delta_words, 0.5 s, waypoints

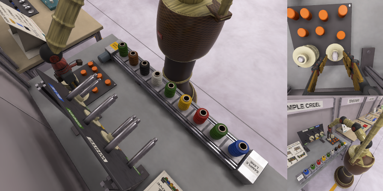R -381 754 482, 0 100 1, 66 0 -75, 58. Base. Camera 820, -2 86 50, 100 2 0

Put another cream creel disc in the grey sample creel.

R left 1 down 38 near 2 tipaway 0 B500500500
